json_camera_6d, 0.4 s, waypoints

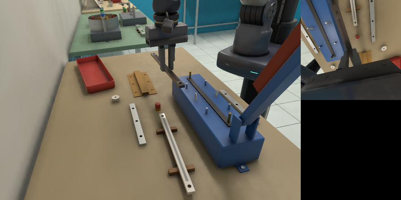R 50 -103 632, 6 84 53, -96 19 -20, 15. Base. Camera 399, -5 -84 -54
{"arm": {"position": [0.050, -0.103, 0.632], "rotation": [0.274, 0.502, -0.820, -0.960, 0.193, -0.203], "gripper": 0.015}, "base": [0.000, 0.000, 0.000]}

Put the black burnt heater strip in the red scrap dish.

{"arm": {"position": [-0.060, -0.149, 0.712], "rotation": [0.328, 0.495, -0.805, -0.943, 0.223, -0.247], "gripper": 0.000}, "base": [0.000, 0.000, 0.000]}
